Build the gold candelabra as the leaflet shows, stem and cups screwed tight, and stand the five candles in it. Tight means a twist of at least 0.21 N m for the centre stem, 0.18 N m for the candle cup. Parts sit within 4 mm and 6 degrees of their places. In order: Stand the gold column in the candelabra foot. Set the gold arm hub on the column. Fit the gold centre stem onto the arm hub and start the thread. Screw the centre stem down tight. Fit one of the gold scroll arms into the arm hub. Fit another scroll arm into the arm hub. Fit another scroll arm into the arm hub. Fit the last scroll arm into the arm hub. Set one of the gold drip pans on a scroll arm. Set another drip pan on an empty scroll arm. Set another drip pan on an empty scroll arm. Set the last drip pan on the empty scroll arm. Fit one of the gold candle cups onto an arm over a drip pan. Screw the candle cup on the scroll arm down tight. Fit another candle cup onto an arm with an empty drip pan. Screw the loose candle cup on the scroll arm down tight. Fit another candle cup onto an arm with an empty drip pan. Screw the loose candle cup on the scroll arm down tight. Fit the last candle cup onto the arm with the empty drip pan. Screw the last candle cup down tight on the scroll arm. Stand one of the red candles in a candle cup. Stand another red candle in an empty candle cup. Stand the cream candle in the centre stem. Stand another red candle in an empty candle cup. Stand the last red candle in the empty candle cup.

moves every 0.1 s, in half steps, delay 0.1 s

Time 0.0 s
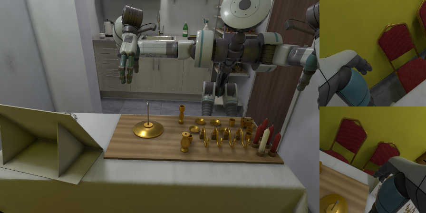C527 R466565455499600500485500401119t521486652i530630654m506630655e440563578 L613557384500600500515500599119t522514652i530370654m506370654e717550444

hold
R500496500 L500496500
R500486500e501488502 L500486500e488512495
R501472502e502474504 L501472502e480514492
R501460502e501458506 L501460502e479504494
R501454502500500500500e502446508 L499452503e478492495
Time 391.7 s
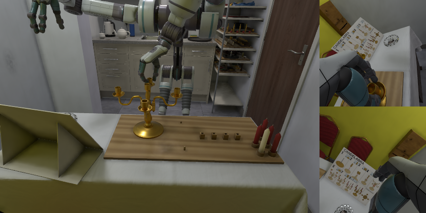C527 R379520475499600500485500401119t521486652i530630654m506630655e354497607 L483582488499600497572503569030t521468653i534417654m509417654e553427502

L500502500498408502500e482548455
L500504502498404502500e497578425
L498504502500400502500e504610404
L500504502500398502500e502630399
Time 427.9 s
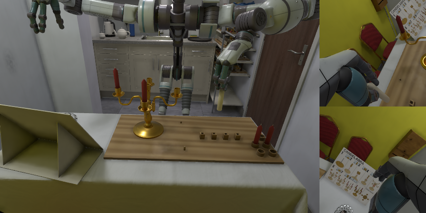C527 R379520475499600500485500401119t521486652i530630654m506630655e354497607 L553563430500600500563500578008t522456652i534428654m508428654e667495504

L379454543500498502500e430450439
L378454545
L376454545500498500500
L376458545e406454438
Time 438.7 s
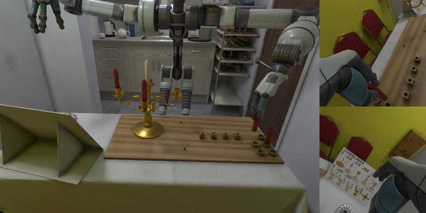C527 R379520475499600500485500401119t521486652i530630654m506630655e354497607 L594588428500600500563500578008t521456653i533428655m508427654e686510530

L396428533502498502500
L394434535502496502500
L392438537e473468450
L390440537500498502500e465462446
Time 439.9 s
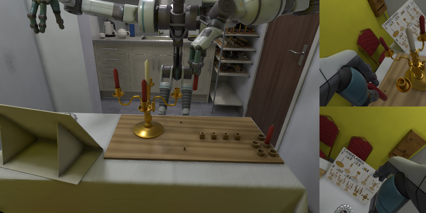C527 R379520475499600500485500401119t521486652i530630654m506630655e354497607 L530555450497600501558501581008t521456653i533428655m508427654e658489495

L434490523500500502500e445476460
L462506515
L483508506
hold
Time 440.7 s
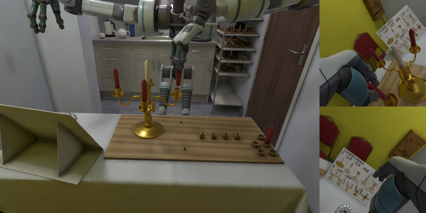C527 R379520475499600500485500401119t521486652i530630654m506630655e354497607 L518554454496600500558502581008t521456653i533428655m508427654e650486489

L502506500500500502500
L502510502
L502512502500500502500
L500510502500500502500
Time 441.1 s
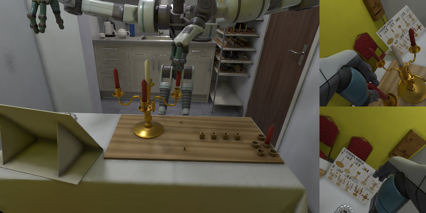C527 R379520475499600500485500401119t521486652i530630654m506630655e354497607 L518556454495600500558503581008t521457653i533429655m508427654e650487489

L500510502
L498510502
L498512500
L500512500
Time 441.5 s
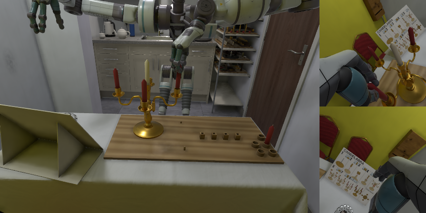C527 R379520475499600500485500401119t521486652i530630654m506630655e354497607 L518558454495600500558503582008t521457653i533429655m508427654e650489489

L500512500
L500512500
L500512500
L500512500
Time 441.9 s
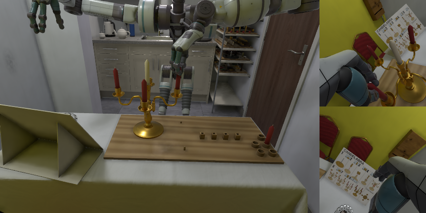C527 R379520475499600500485500401119t521486652i530630654m506630655e354497607 L518561454495600500558503582008t521457653i533429655m508427654e650490488

L500512500
L500512502
L500512502
L500510500e498502498
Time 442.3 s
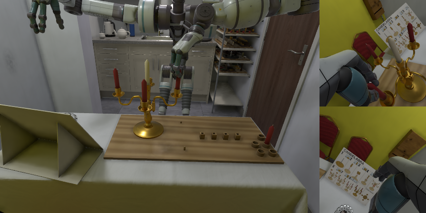C527 R379520475499600500485500401119t521486652i530630654m506630655e354497607 L518563454495600500558503582008t521457653i533429655m508427654e650492488

L500508500e496496499
Lt502475490i497516493
L500506502
R498496498
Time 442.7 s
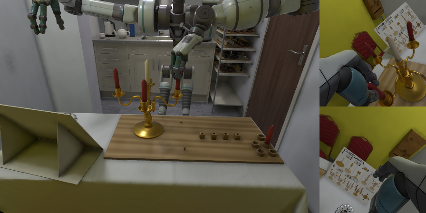C527 R379520475499600500485500401119t521486652i530630654m506630654e354498607 L518564454495600500558503582008t520457653i533429654m508427654e650491488

hold
hold
hold
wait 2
Lt502481494i498511496m500509496
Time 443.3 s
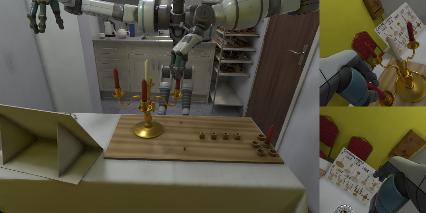C527 R379520474499600500485500401119t521486652i530630654m506630655e354497607 L518564454495600500558503582008t520457653i533429654m509427654e650491488

Lt501493498i499504499m500503499
Lt500501500i500499500m500499500
hold
Li500499500m500499500
R500500500 Lt500500499m500499500
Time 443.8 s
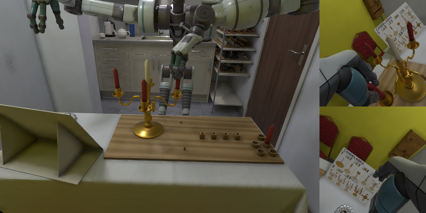C527 R379520474499600500485500401119t521486652i530630654m506630655e354497607 L518564454495600500558503582012t520459653i534427655m508426654e650491488

Lt500502500i500497500m500497500
L500498500t501507500i500491499m500493500
L500482500t501512500i500487499m500488500
L500462500t501508500i500490500m500492500
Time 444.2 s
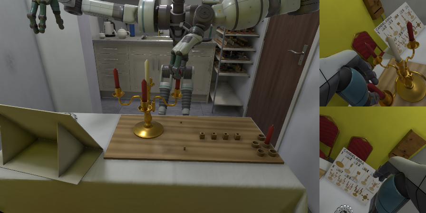C527 R379520474499600500485500401119t521486652i530630654m506630655e354497607 L518562454495600500558503582031t521468653i534417654m508416654e650491488

L500442500i500496500
L505432497e508468515
L519448483e515476520
L539472465e532492529
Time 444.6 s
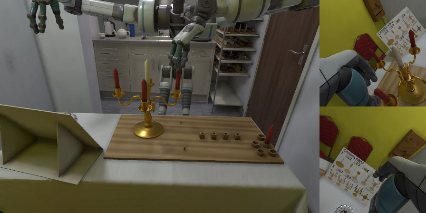C527 R379520475499600500485500401119t521486652i530630654m506630655e354497607 L519551453495600500558503581034t521470653i534415654m509414654e652485491

L566502449e547516537
L588518438e560530547
L603530434e563542552
L608536439498500498500e561544553
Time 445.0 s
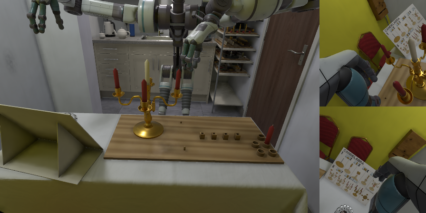C527 R379520474500600500485500401119t521486652i530630654m506630655e354498607 L535554442495600500558503581034t521470653i534415654m509414654e662490499

L611540443e558538557
L612544450e554536558
L614546454500498498500e550534558
L615550458e545536555
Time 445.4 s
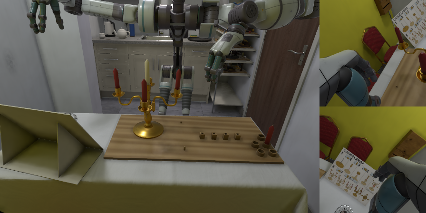C527 R379520475500600500485500401119t521486652i530630654m506630655e354497607 L557562432496600500558502581034t521470653i534415654m509414654e673498511

L616550464500500498500e540536556
L617552471498500498500e540534558
L619554477499500496500e536532558
L618554481e532530555
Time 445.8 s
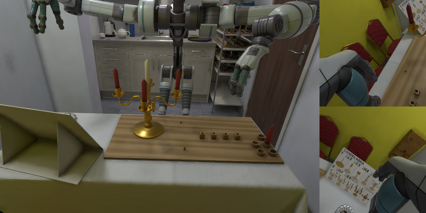C527 R379520474499600500485500401119t521486652i530630654m506630655e354497607 L581573425497600500558502581034t521470653i534415654m509414654e682505523

L617558487e530530557
L614564492500500498500e527528552
L609570498e523524550
L601578502501500496500
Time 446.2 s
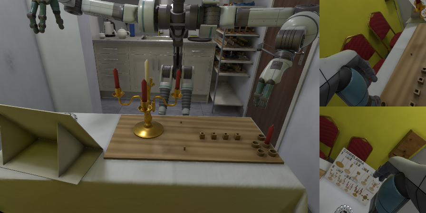C527 R379520475499600500485500401119t521486652i530630654m506630655e354498607 L604585423498600500558501581034t521470653i534415654m509414654e687510533

L582580504
L562578507
L534564505
L516544502
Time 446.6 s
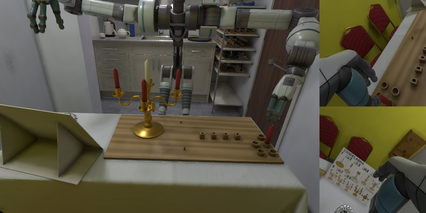C527 R379520474499600500485500401119t521486652i530630654m506630655e354497607 L617600424499600500558500581034t521470653i534415654m509414654e689514538

L504524501
hold
hold
hold
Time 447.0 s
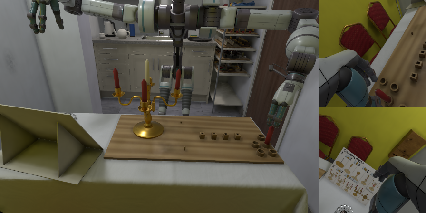C527 R379520474499600500485500401119t521486652i530630654m506630655e354497607 L617603424500600500558500581034t521470653i534415654m509414654e689515537

L500516500t500498500i500501500m501503500
L500532498t500496500i500503500m501504500
L500548498m500505500
L500550498i500503500m500505500
L500542500t500497500i500503500m500505500e494500485
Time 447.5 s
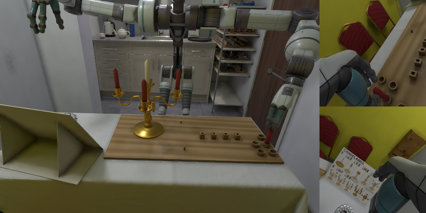C527 R379520474499600500485500401119t521486652i530630654m506630655e354497607 L618610424500600500558500581027t521466653i534418654m509419654e688516535

L500526500t500497501i500503501m500505500
L500510500i500503500m500505500
Lt500497500i500504500m500505500
L500500500t500495500i500505500m500505500
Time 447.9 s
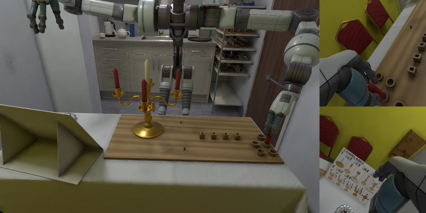C527 R379520474499600500485500401119t521486652i530630654m506630655e354497607 L618615424500600500558500581018t521463653i534422654m509426654e687516533

Lt500495500m500505500
Lt500498500i500505500m500502500
Lt500501500i500505500m500500499
Li500505500
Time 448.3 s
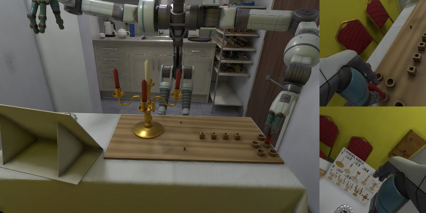C527 R379520474499600500485500401119t521486652i530630654m506630655e354497607 L618615424500600500558500581013t521461654i534427655m509429655e687516533

Lt501488497i499503499m499506498
Lt502478493i498506497m499510496
Lt502480494m499509497
Lt502480493i498509496m499509496
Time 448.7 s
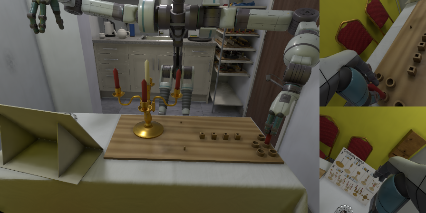C527 R379520474499600500485500401119t521486652i530630654m506630655e354497607 L618615424500600500558500581009t522458653i533427655m509430654e687516533

Lt501481494
hold
L500490500m500509496
L500470500
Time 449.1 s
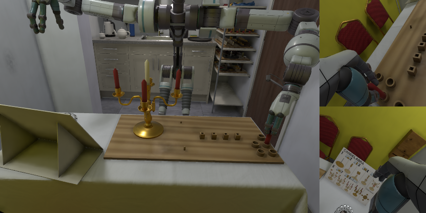C527 R379520474499600500485500401119t521486652i530630654m506630654e354497607 L618615424500600500558500581009t522458653i533427654m508430654e687516534

L492442503
L478414509
R500500502 L454404522
L428404536t500480494m499510496
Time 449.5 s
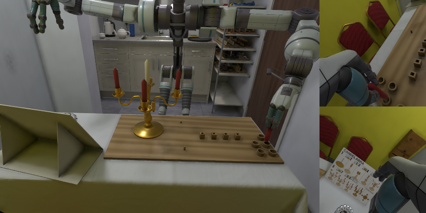C527 R379520474499600500485500401119t521486652i530630654m506630655e354497607 L614600426500600500558501581009t522458653i533427654m509430654e689514538

L404418547t501477492i498511496m499511495
L392428551500500500500t501475491i498513496m499513494e497484490
L385440554t501474490i498513495e490480474
L385444554500500500500e488476468
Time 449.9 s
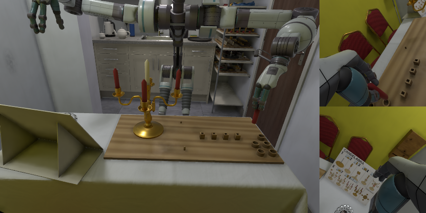C527 R379520475499600500485500401119t521486652i530630654m506630655e354497607 L593585436500600499558501582008t522458653i533428655m508431654e689511537

L383450556i498513495e482478457
L381452557e476476446
L380456559500500500500e469472437
L381458557e462468430
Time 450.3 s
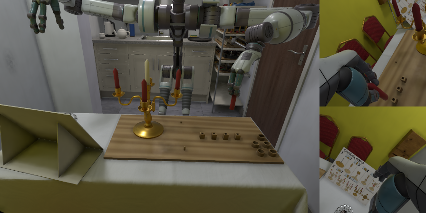C527 R379520475499600500485500401119t521486652i530630654m506630655e354497607 L573576446500600499558501582007t522457653i534427654m508431654e684507526

L379458557e453464420
L379460557500502502500e440464412
L378464559e432460409
L378462559e419452405
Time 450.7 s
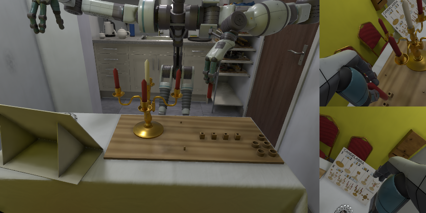C527 R379520475499600500485500401119t521486652i530630654m506630655e354497607 L549568457500600498558501582007t522457653i534427654m508432654e672499509

L378466559e403452401
L376464559e391450401
L376466559e380448406
L376466559498500502500e372450411
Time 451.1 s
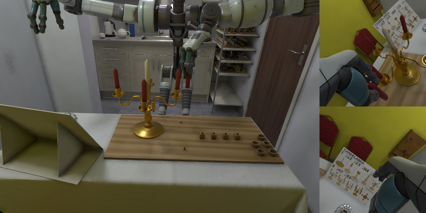C527 R379520475499600500485500401119t521486652i530630654m506630655e354497607 L524561469500600498558502582007t522457653i534427654m508432654e651489490

L378472561e360450419
L378470559t500475491i497514495m500512494e351450430
L384480558e353460440
L392480551e357466455
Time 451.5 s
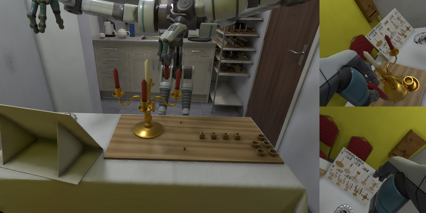C527 R379520475499600500485500401119t521486652i530630654m506630655e354497607 L500555481500600497558502582007t522457653i534427655m509431654e622479475

L413490542
L441504530
L469508516
hold
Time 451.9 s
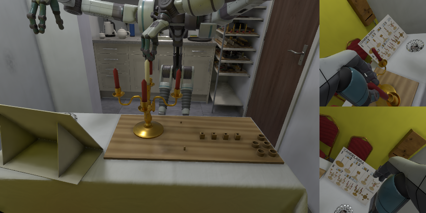C527 R378520475499600500485500401119t521486652i530630654m506630655e354497607 L484554489500600497558502582007t522457653i534427655m509431654e604477469

L500502500
hold
hold
hold
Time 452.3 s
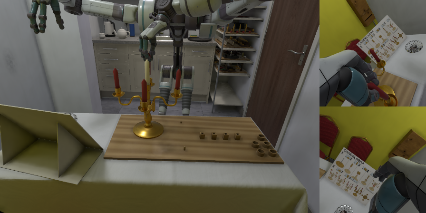C527 R379520475499600500485500401119t521486652i530630654m506630655e354497607 L483554489499600497558503582007t522457653i534427655m509431654e604477469

L502504500498500500500
L504508501
L504512501496500497500
L504512501t499476491
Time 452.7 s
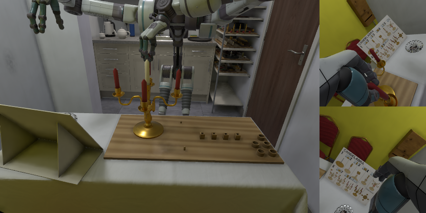C527 R379520475499600500485500401119t521486652i530630654m506630655e354497607 L484556489500600496558503582007t522457653i534427655m509431654e604478469

L502512502
L502510500498500500500
L502510500
L500510500e498500498
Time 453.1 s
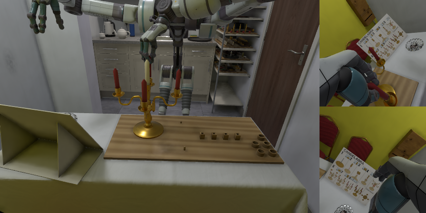C527 R379520475499600500485500401119t521486652i530630654m506630655e354497607 L484558489501600494558504581007t522457653i534427655m509431654e603479468

L500512500e498502498
L500512498e500502498
L500514500
L500510500
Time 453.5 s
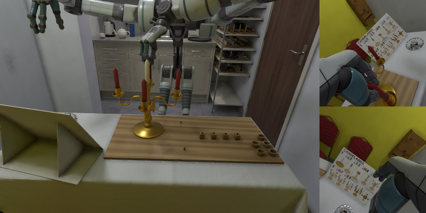C527 R379520475499600500485500401119t521486652i530630654m506630655e354497607 L484560489501600494558504582007t522457653i534427655m509431654e602479468

L500512500
L500512500
L500512500
L500512500
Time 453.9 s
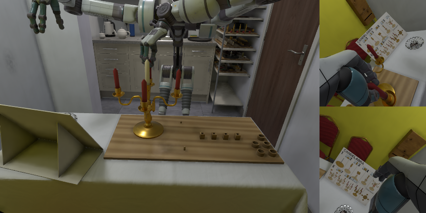C527 R379520475499600500485500401119t521486652i530630654m506630655e354497607 L484563489501600494558504582007t522457653i534427655m509431654e602481467

L500510498
hold
L500502500
hold
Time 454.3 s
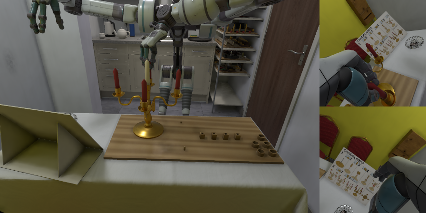C527 R379520475499600500485500401119t521486652i530630654m506630655e354497607 L484564489501600494558504582007t522457653i534427655m509431654e602482467

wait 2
Lt499485495i498509497m499508496
Lt500498499i500502499m500501499
Lt500501500i500499500m500499500
hold
Lt499500500i499499500m500499500
Lt500501500i500499500m500499500
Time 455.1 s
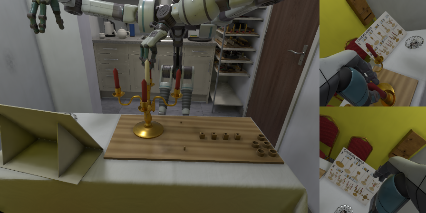C527 R379520475499600500485500401119t521486652i530630654m506630655e354497607 L484564489501600494558504582011t522459653i535425655m509430654e602482467

Lt500504500i500496500m500495500
L500498500t500508500i499492500m500487500
L500482500t499510500i499490500m500485500
L500460498t499511500i499490500m500487500
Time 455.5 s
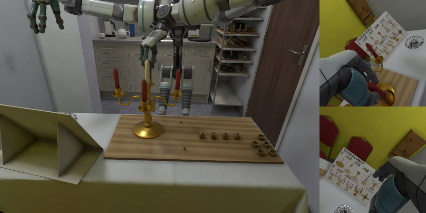C527 R379520474499600500485500401119t521486652i530630654m506630655e354497607 L484563489501600494558504582028t522467653i534417655m509418654e602482467

L502436498t500510500i500490500m500490500e518458517
L509424495t500508500m500492500e529446524
L531432478t500504500i500496500
L560452460502500500500
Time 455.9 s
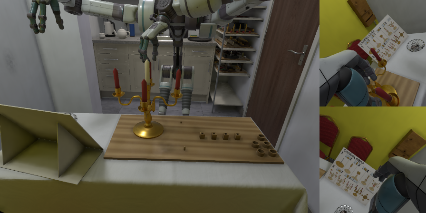C527 R379520475499600500485500401119t521486652i530630654m506630655e354497607 L485551488501600494558505581048t521477653i534408655m509408654e608473472

L590472438e631516543
L610482427504500501500e647524558
L616490422504500501500e650536566
L616496422504500501500e641546571
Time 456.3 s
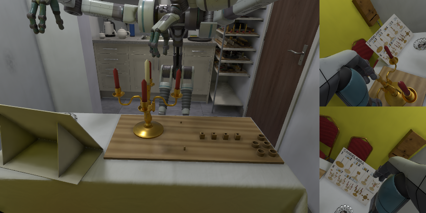C527 R379520474500600500485500401119t521486652i530630654m506630655e354498607 L504546476500600496558503581050t521477653i534407655m509406654e636478482

L614500422e625544575
L614502422504500499500e614542577
L614504422e602542577
L614510424e586546573
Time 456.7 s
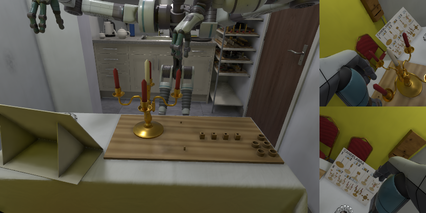C527 R379520475500600500485500401119t521486652i530630654m506630655e354498607 L527546460500600499558501581050t521477653i534407655m509406654e660487498

L605514428502498500500e571544565
L591520441e555536554
L565524459e535524537
L536526475
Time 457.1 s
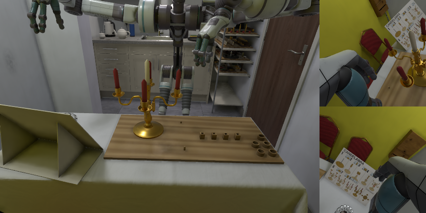C527 R379520475499600500485500401119t521486652i530630654m506630654e354498607 L548549447500600500558500582050t521477653i534407655m509406654e671494509

L514516490
L503506496
hold
hold
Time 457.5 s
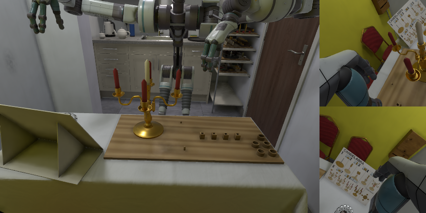C527 R379520475499600500485500401119t521486652i530630654m506630655e354498607 L550552445500600500558500582050t521477653i534407655m509406654e672496510

hold
hold
hold
hold
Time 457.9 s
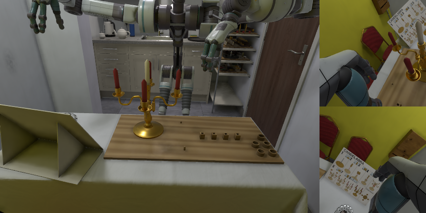C527 R379520475499600500485500401119t521486652i530630654m506630655e354497607 L550552445500600500558500582050t521477653i534407655m509406654e672496510

hold
hold
hold
hold
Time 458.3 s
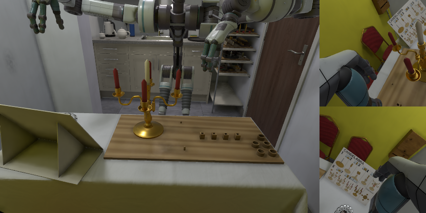C527 R379520475499600500485500401119t521486652i530630654m506630655e354497607 L550552445500600500558500582050t521477653i534407655m509406654e672496510

done
